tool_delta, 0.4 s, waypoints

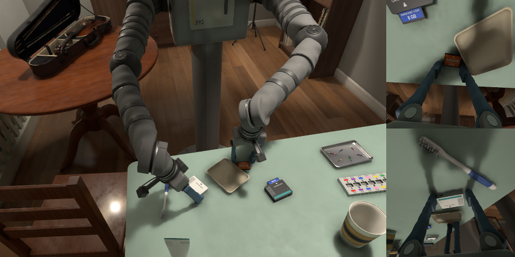R -40 692 469, 30 92 25, -63 0 78, 78. L 152 696 595, -1 98 17, -100 0 -4, 50. Camera 713, -3 67 74, 100 4 0

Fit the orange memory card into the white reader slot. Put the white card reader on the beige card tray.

R500500500500500500480 L500500502500500500492
